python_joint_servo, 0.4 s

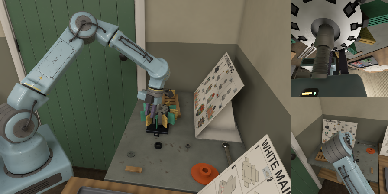R joints -16 47 -46 97 6 74 107, 539 -131 101, -24 -5 -97, 24 -97 -1, 19. Torso joints 481. Camera 63 -749 606, 52 71 -47, 81 -59 -1
arm.servo_j([-0.281, 0.813, -0.800, 1.685, 0.102, 1.290, 1.876])
arm.gripper.move(0.019)
torso.move(0.481)

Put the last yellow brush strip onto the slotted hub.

arm.servo_j([-0.277, 0.812, -0.800, 1.682, 0.099, 1.293, 1.872])
arm.gripper.move(0.015)
